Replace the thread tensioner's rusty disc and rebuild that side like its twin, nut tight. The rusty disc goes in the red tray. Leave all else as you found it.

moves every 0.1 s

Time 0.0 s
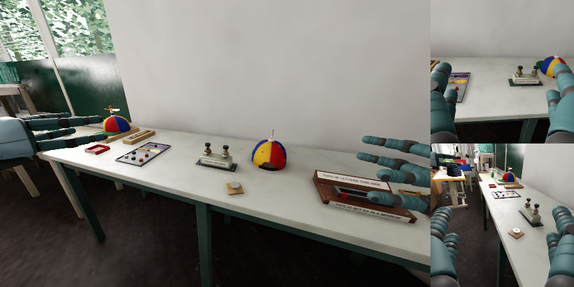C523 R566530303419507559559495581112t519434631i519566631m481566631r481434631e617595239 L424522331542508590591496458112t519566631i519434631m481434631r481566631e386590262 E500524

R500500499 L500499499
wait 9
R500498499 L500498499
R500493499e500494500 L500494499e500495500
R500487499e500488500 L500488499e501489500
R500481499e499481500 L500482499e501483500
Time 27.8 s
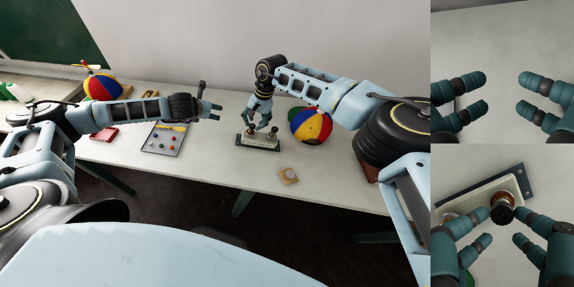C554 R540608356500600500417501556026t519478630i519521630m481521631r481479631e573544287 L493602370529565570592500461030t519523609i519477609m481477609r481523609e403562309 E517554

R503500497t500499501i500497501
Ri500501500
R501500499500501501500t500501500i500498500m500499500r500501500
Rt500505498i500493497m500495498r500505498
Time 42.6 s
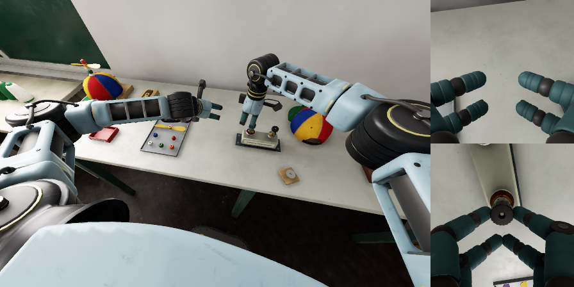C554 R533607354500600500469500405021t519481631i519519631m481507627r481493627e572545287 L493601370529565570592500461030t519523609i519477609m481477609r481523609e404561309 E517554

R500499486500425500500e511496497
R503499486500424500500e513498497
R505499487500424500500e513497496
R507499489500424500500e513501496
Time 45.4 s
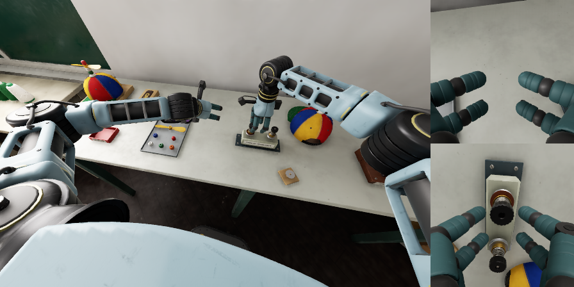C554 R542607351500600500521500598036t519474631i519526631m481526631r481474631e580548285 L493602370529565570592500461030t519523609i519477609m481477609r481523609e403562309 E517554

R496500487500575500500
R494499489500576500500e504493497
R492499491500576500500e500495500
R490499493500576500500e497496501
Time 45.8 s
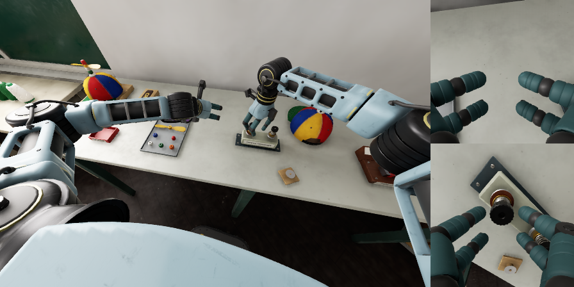C554 R540607348500600500589500545036t519474631i519526631m481526631r481474631e582546284 L493602370529565570592500461030t519523609i519477609m481477609r481523609e403562309 E517554

R489499495500576500500e494497502
R488500498500575500500
R489499501500575500500
R489499504500575500500
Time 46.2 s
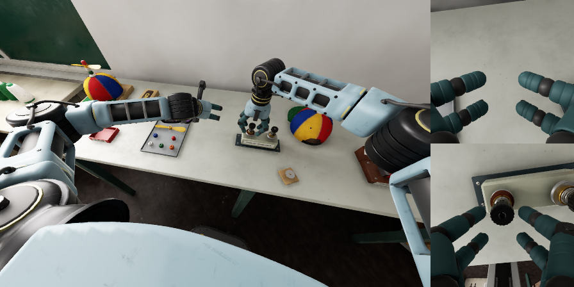C554 R536607348500600500591500459036t519474631i519526631m481526631r481474631e580545285 L493602370529565570592500461030t519523609i519477609m481477609r481523609e403562309 E517554

R491499506500576500500
R493500507500576500500
R496499509501576500500
R498499510501576500500
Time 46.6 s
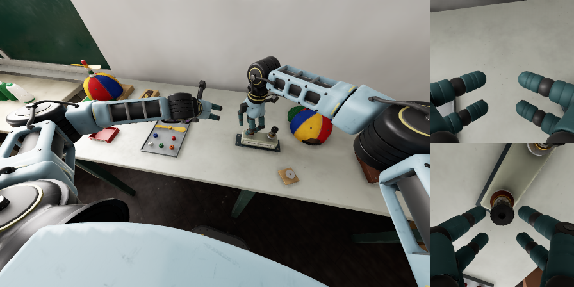C554 R533607351500600500525500403036t519474631i519526631m481526631r481474631e575545287 L493602370529565570592500461030t519523609i519477609m481477609r481523609e404562309 E517554

R500499510501575500500
R503499510500575500500
R505500509500575500500
R508500508500576500500
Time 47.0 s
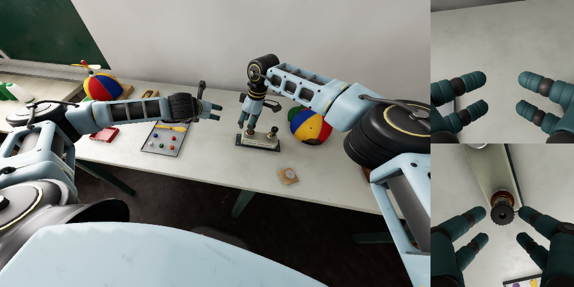C554 R534607355500600500450500413036t519474631i519526631m481526631r481474631e571546288 L493602370529565570592500461030t519523609i519477609m481477609r481523609e404562309 E517554

R510500506500576500500
R511499504500576500500
R512499502500575500500
R513499499501575500500t500505500i500494500m500494500r500505500
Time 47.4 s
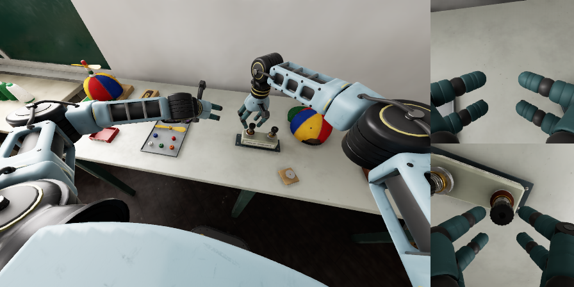C554 R537607357500600499400500496036t519474631i519526631m481526631r481474631e570545288 L493602370529565570592500461030t519523609i519477609m481477609r481523609e404562309 E517554

R513499496501575500500t500502500i500498499m500498499r500502500
R512499494500571500500t500504499i500493498m500492498r500507498
R508499495500551500500t500504500i500495500m500495500r500504500
R504499496500528500500i500496501m500497501
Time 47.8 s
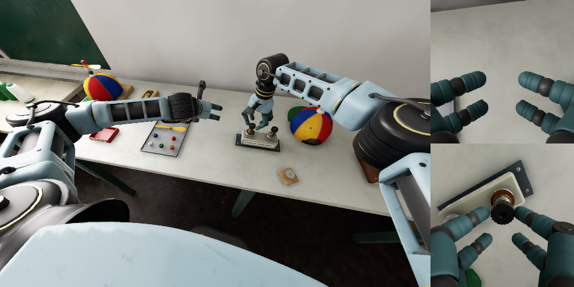C554 R541607356500600500423500564025t519479630i519521631m481519630r481480630e574544287 L493602370529565570592500461030t519523609i519477609m481477609r481523609e403562309 E517554

Rt500503501i500502501m500497501r500502501
Rt500499500m500496500r500503501
Rt500499500m500496500r500504501
R500500499500495500500t500502499i500496499m500498499r500501499
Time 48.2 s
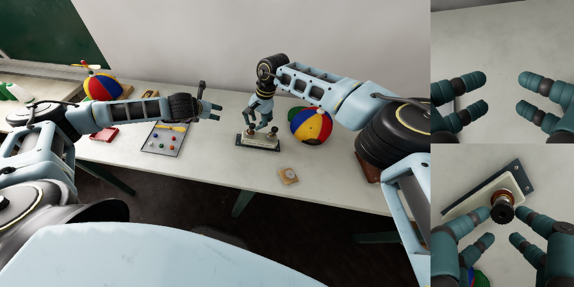C554 R541607356500600500427500568027t519479631i519523631m481516631r481483631e574544287 L493602370529565570592500461030t519523609i519477609m481477609r481523609e403562309 E517554

R497500501500475500500t500506499i500490498m500494498r500505498
R493500502500451500500t500509498i500486496m500490496r500509496
R490499502500434500500t500509497i500486495m500490496r500510496
R489499500500427500500t500509497i500486495m500492497r500508497
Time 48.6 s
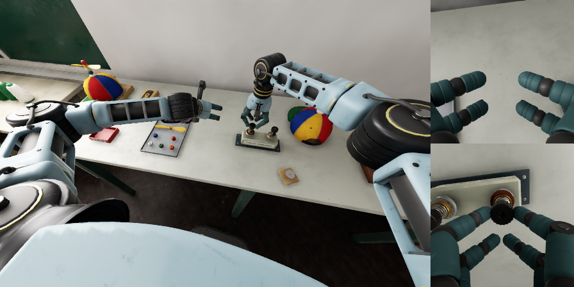C554 R538607357500600500402500519021t519482630i519519631m481507627r481491628e572545287 L493602370529565570592500461030t519523609i519477609m481477609r481523609e403562309 E517554

R489499497500425500500
R489499495500424500500
R490499492500424500500
R491499490500424500500
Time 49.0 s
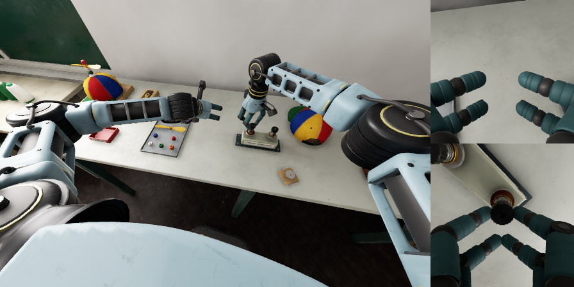C554 R535607356500600500424500435021t519482630i519519631m481506627r481492627e570546288 L493602370529565570592500461030t519523609i519477609m481477609r481523609e404562309 E517554

R494499488500425500500
R496499487500425500500
R499499486500425500500
R501499486500424500500e512496496
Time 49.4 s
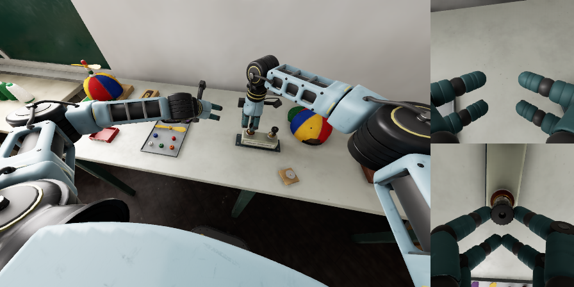C554 R533607352500600500502500400021t519482630i519519631m481506627r481492627e573546287 L493602370530565570592500461030t519523609i519477609m481477609r481523609e404562309 E517554

R504499486500424500500e513496496
R507499487500425500500e513500497
R509499489500425500500e513503497
R511499491500425500500e512503497
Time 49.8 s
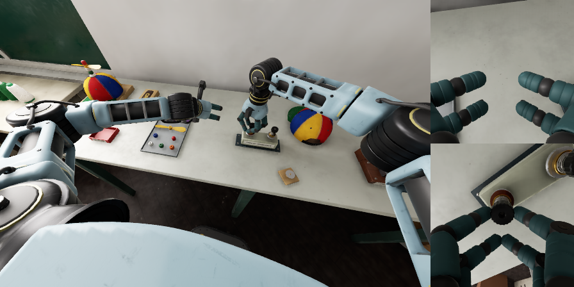C554 R534607349500600500572500430021t519482630i519519631m481506627r481492627e578545286 L493602370530565570592500461030t519523609i519477609m481477609r481523609e404562309 E517554

R512499494500424500500e510502497
R513499496500424500500
R513499499500425500500
R513499501500425500500
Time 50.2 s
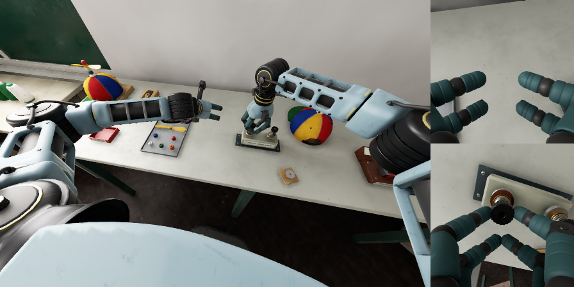C554 R539607348500600500597500523021t519482630i519519631m481506627r481492627e582546285 L493602370529565570592500461030t519523609i519477609m481477609r481523609e403562309 E517554

R512500504500425500500
R510500506500424500500
R508499508500424500500
R506499510500424500500
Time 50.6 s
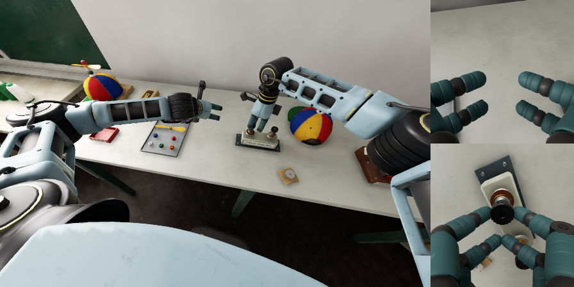C554 R542607350500600500543500590021t519482630i519519631m481506627r481492627e582547285 L493602370529565570592500461030t519523609i519477609m481477609r481523609e403562309 E517554

R503499510501424500500
R501498510501429500500
R500493507501449500500
R500488503
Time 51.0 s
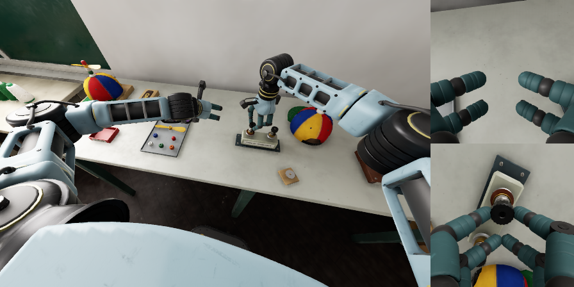C554 R542606354500600500471500596021t519482630i519519631m481506627r481492627e579548286 L493602370529565570592500461030t519523609i519477609m481477609r481523609e403562309 E517554

R500489500
hold
hold
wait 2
R501497498
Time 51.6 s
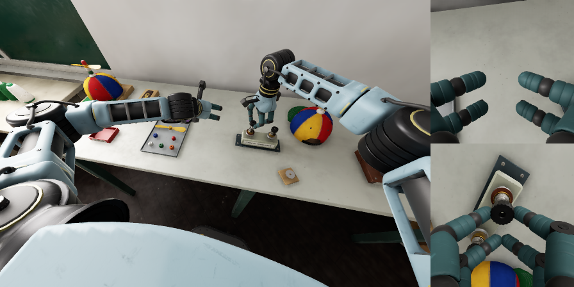C554 R542604354500600500467500594021t519482630i519519631m481506627r481492627e579547286 L493602370529565570592500461030t519523609i519477609m481477609r481523609e403562309 E517554

R500495498
R500492498
R500489497500501500500
R500487491500506500500
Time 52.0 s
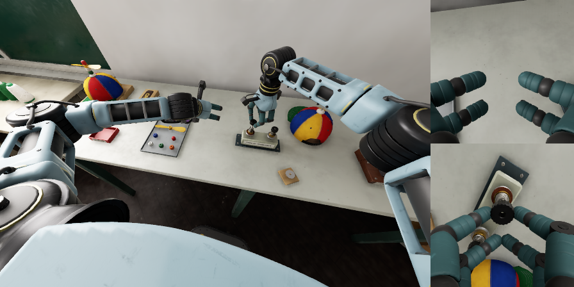C554 R542601354500600500467500595021t519482630i519519631m481506627r481492627e579546286 L493602370529565570592500461030t519523609i519477609m481477609r481523609e403562309 E517554

R499487482500514500500
R497498469500526500500
R496511460500536500500
R495524456499543500500
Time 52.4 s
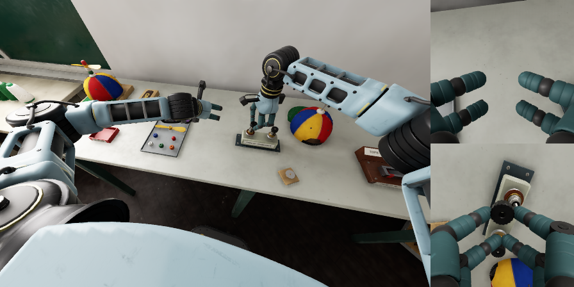C554 R541600346500600501492499600021t519482630i519519631m481506627r481492627e586544283 L493602370530565570592500461030t519523609i519477609m481477609r481523609e403562309 E517554

R494530457499546501500e524506488
R493535461499548501500e520509489
R493537464499548501500
R493541468499548501500
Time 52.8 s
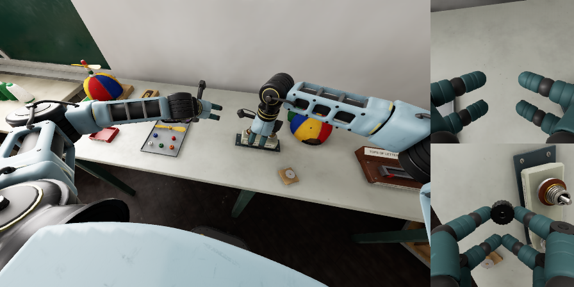C554 R539611333500600500546500589021t519482630i519519631m481506627r481492627e593547279 L493602370530565570592500461030t519523609i519477609m481477609r481523609e403562309 E517554

R493543473500545500500
R494541480500538500500
R495535487500529500500
R497527493500518501500
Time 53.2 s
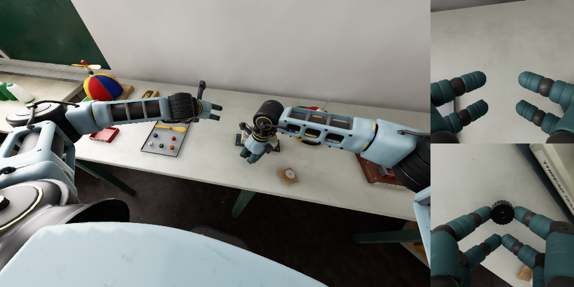C554 R537624326501600500579499562021t519482630i519519631m481506627r481492627e595553278 L493602370529565570592500461030t519523609i519477609m481477609r481523609e403562309 E517554

R499520497
R500512498
R501508499
hold
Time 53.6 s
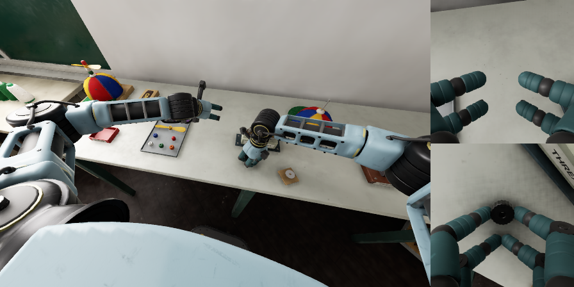C554 R536631325500600500585500552021t519482630i519519631m481506627r481492627e594556278 L493602370529565570592500461030t519523609i519477609m481477609r481523609e403562309 E517554

R500501499
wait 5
R500500500
hold
hold
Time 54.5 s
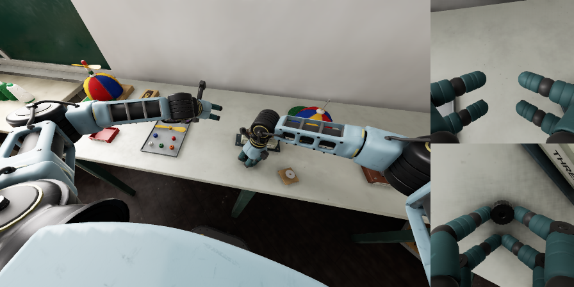C554 R536632325500600500585500553020t519482630i519519631m481506627r481492627e594556279 L493602370529565570592500461030t519523609i519477609m481477609r481523609e403562309 E517554

hold
Rt500507498i500490497m500499499
Rt500502499i500497499m500499500r500501500
Rt500499500i500501500m500501500r500499500
Rt500497500i500503500m500503500r500497500
R501497499t500495500i500505500m500505500r500495500
R501494499t500493500i500508500m500514502r500488502
R500488499t500495500i500506500m500515503r500487503
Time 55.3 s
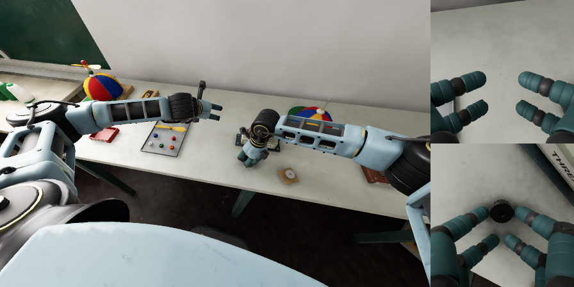C554 R536631325500600500585500553029t519478631i519522631m481509627r481489627e594556278 L493602370529565570592500461030t519523609i519477609m481477609r481523609e403562309 E517554

R500482499501501500500t500501500i500499500m500510503r500491503
R501474500505504499500m500505502
R502466504511509499500m500502501r500498501
R502459511519515499500
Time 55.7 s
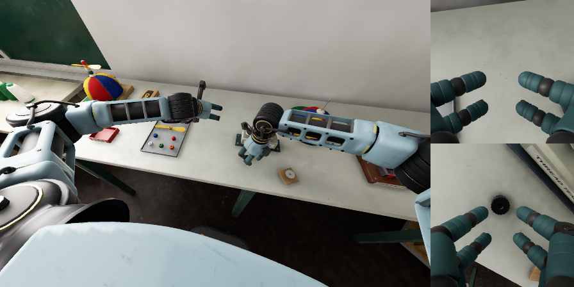C554 R536623326501600506587497549030t519477631i519523631m481522631r481478631e596552277 L493602370529565570592500461030t519523609i519477609m481477609r481523609e403562309 E517554

R502455519526520500500
R502455526532524503500m500501500
R502458532536526505500
R502463537537525508500r500499500
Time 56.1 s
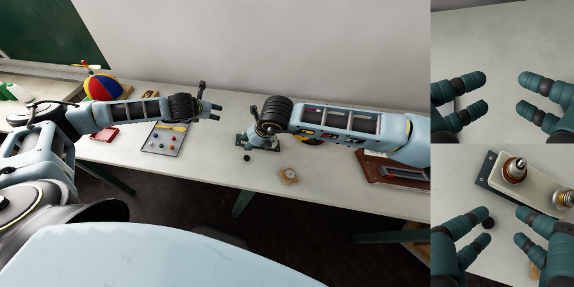C554 R537608335505592538597486521029t519477631i519523631m481522631r481478631e600545275 L493602370529565570592500461030t519523609i519477609m481477609r481523609e403562309 E517554

R502469541537524510500
R502477540533519510500
R501485536527515510500
R501494526519509507500
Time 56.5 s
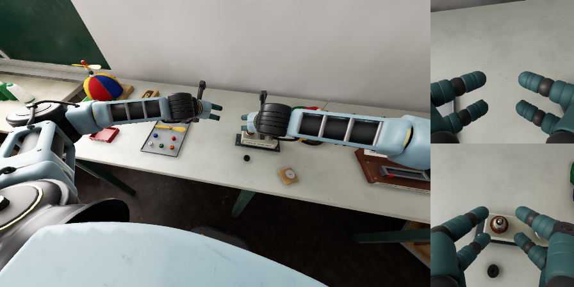C554 R538599349509572569600495493029t519477631i519523631m481523631r481477631e599546275 L493602370529565570592500461030t519523609i519477609m481477609r481523609e403562309 E517554

R501500517512506504500e495507504
Re496503503
R500502503503501501500
hold
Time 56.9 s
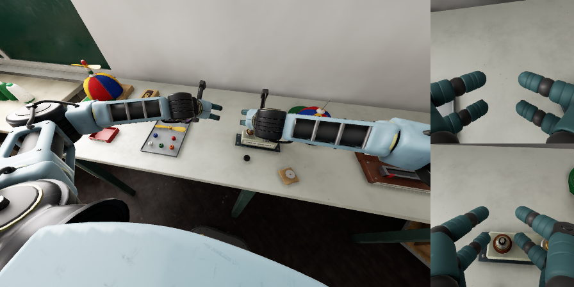C554 R538598354510564576599500487029t519477631i519523631m481523631r481477631e598547276 L493602370529565570592500461030t519523609i519477609m481477609r481523609e403562309 E517554

hold
hold
hold
R501502499
R501505499
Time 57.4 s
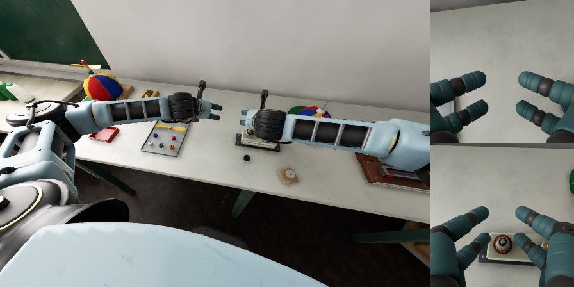C554 R538599354509564576599500487029t519477631i519523631m481523631r481477631e598548276 L493602370529565570592500461030t519523609i519477609m481477609r481523609e403562309 E517554

R501510499
R501515499
R501518499
R501519499
